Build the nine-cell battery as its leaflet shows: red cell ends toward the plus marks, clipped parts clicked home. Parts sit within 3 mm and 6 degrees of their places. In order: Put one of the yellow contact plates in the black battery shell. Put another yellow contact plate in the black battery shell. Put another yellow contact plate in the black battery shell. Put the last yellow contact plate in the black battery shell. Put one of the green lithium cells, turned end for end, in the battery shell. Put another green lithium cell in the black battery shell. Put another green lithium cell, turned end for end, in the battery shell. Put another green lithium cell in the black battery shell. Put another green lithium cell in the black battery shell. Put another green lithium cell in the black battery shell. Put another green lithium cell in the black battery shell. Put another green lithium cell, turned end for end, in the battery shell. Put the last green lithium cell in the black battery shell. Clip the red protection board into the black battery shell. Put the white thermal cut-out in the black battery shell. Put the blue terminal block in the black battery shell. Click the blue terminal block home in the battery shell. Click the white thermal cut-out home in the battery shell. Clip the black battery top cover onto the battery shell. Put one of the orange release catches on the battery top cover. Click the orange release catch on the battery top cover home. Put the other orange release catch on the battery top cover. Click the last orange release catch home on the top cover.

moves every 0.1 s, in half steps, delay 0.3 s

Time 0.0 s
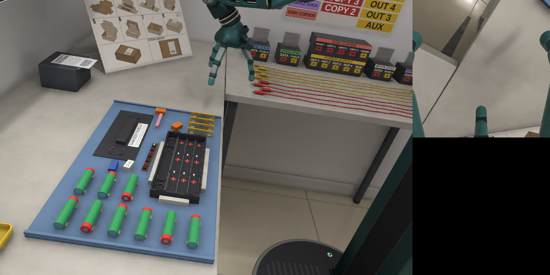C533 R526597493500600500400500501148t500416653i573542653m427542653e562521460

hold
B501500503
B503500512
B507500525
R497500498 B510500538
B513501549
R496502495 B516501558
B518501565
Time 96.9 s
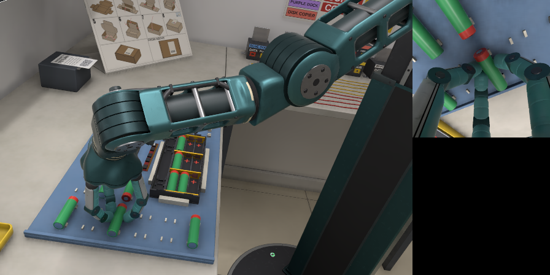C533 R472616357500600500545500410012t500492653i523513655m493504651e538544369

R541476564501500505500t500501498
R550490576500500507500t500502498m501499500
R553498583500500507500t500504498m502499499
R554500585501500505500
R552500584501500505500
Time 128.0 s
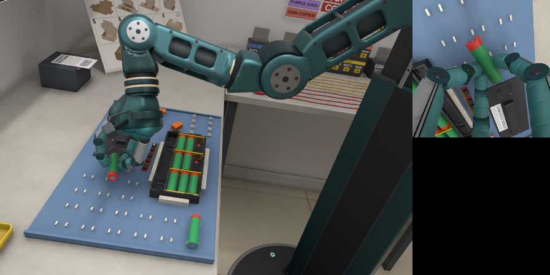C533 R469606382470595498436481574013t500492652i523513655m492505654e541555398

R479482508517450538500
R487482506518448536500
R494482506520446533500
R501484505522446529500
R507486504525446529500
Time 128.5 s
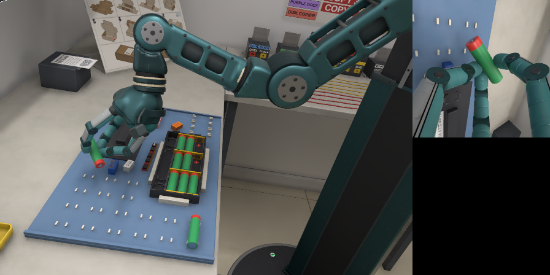C533 R459602385439578487424446536013t500492652i523513655m492505654e546560399

R514490504527446525500
R522494506527446521500
R525496508529444517500
R532502512533444515500
R537506515534446513500
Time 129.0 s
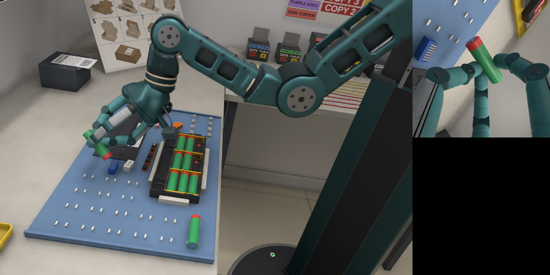C533 R460597386431565468437425483013t500492652i523513655m492505654e552564400

R544510519534446509500
R547512523535446507500
R551514528537446504500
R557518534539448497500
R560518540540448496500
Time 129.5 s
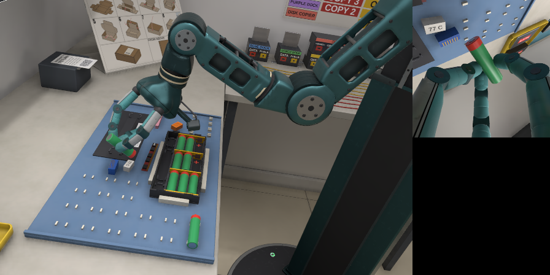C533 R470598389444569455468431435013t500492652i523513655m492505654e559569401

R561518546540448491500
R565516550540450487500
R567516556541452485500
R569514557541454482500
R564510557537458480500
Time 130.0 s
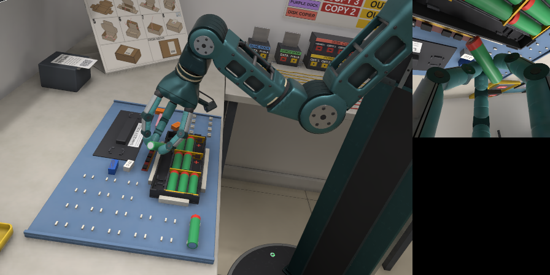C533 R486603399468586461507461408013t500492652i523513655m492505654e566573402

R553508548529468482500
R539508532520478486500
R520506517510490492500
hold
R500500500501500498500
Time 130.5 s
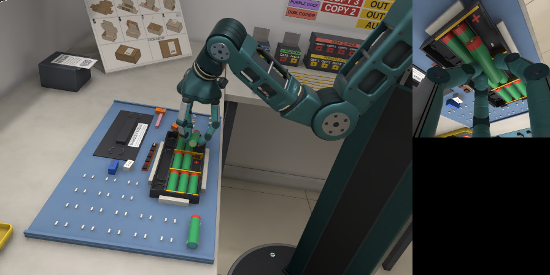C533 R505607414495599485541489409013t500492652i523513655m492505654e574576402

hold
R500500500
R500504500497500501500
R500508500495498501500
R500512500
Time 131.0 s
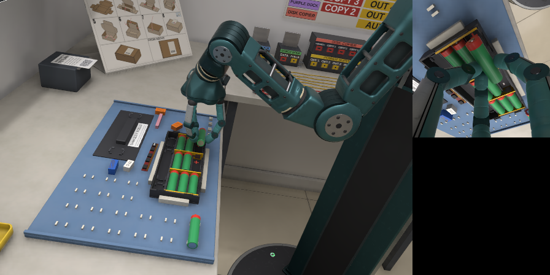C533 R508607416500599490545491411013t500492652i523513655m492505654e575576402

R500512500
R499508502
hold
R501500503
hold
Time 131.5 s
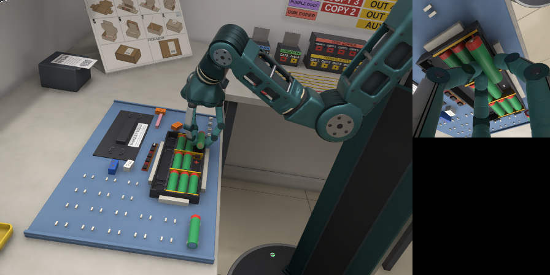C533 R508610416500599487546489412013t500492652i523513655m492505654e576576402

hold
hold
Rt500490500i509505500m494503500
Rt500492499
Rt500492499m494504500
Rt500496500i505503499
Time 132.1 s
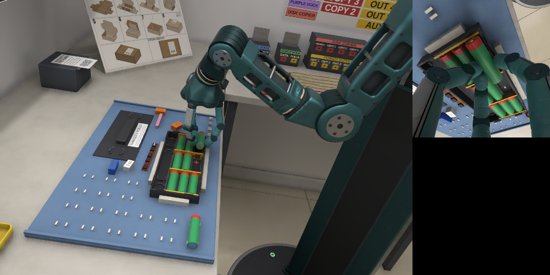C533 R508610417499599487546489412013t500492652i523513655m492505654e576576402

Rt500499501i500500498m499500499
Rt500501502
Ri499499498
hold
hold
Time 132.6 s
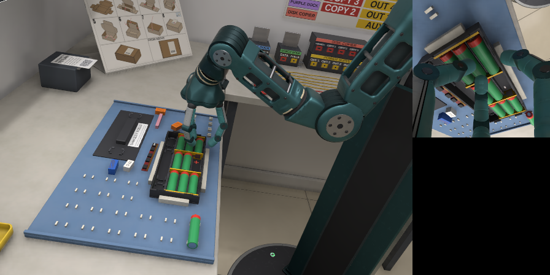C533 R508610417500599487545489412030t500483651i531518654m486508653e576576402

R501488482502500501500
R500480461
R499484434503500502500
R500494414506500501500
R501500403506500501500
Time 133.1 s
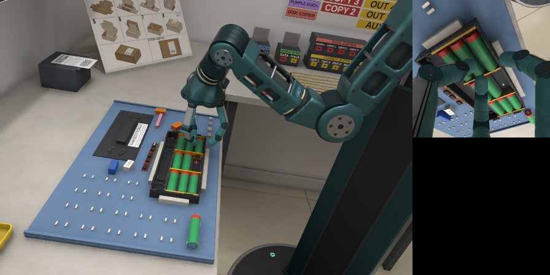C533 R508608414499599488546490412027t500484653i530517653m486508652e576576402

R502500399503500502500
R502500399503500502500
R502502399506502501500
R502502399504502500500
R500500398503500502500
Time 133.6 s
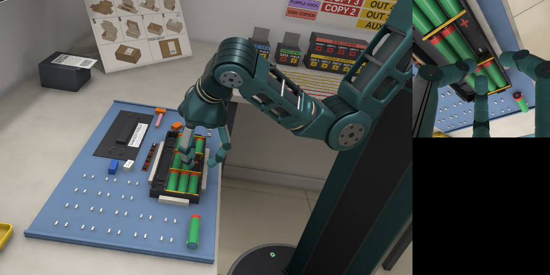C533 R507607393497600493546495411027t500484653i530517653m486508652e576576394

R500500402503500502500
R502500410504500500500
R502500427504500500500
R500500444
R501500470
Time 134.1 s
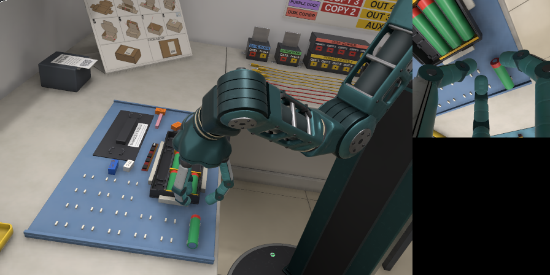C533 R507607363495600499545501411027t500484653i530517653m486508652e571572382

R500500493
hold
hold
R500508500
R500520500
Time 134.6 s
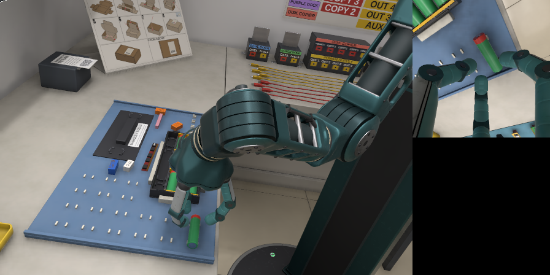C533 R506608353495600501545503411027t500484653i530517653m486508652e568569374

R502528501
R502530501
R500526500499500502500
R500520500
R500512500
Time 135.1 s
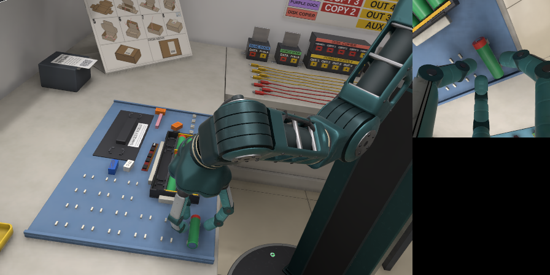C533 R507612353496600500545502411027t500484653i530517653m486508652e569570375

R500504500
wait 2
Rt500507500i493496501m506496500
hold
Ri492496501
Ri491495499
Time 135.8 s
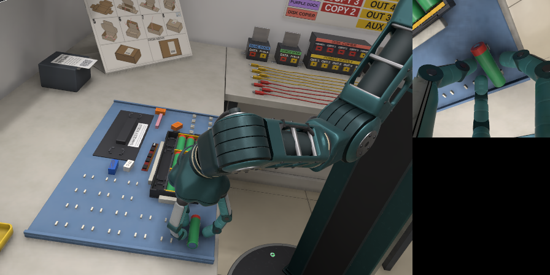C533 R507616353495600500545502411027t500485653i530517653m486508652e570570376

Ri490494499
Rt500502499i489494497m501499500
Rm502499499
Rt500503498m504498499
Rt500504498m504497499
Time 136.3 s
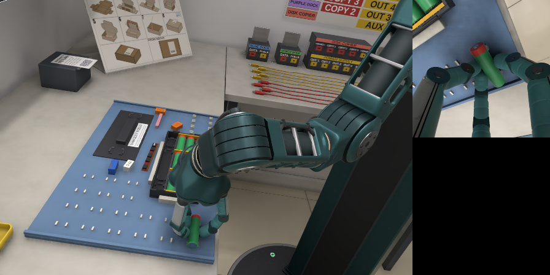C533 R507616353495600500545502411014t500491653i523513655m492505653e570570376

Rm505497499
Rt500504498m505497498
hold
R498498499
R498478499
